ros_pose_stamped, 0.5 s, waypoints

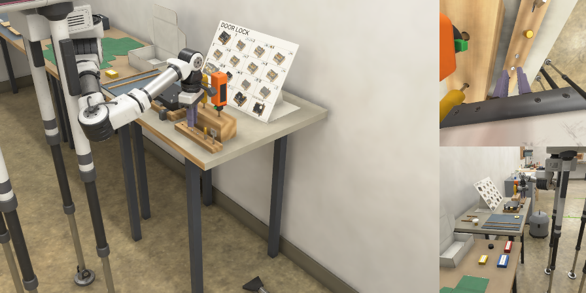R 456 -309 936, -1 0 -100, -86 -52 0, 18. Base. Camera -352 -1497 1691, 53 68 -51, 79 -62 0
pose: {position: {x: 0.4560, y: -0.3087, z: 0.9360}, orientation: {x: -0.870, y: 0.492, z: 0.004, w: 0.000}}
gripper: {position: 0.0184}
base: {forward: 0.0000, left: 0.0000, turn_left: 0.000}

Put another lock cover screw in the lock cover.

pose: {position: {x: 0.4558, y: -0.3087, z: 0.9131}, orientation: {x: -0.871, y: 0.492, z: 0.004, w: 0.000}}
base: {forward: -0.0002, left: -0.0002, turn_left: 0.000}
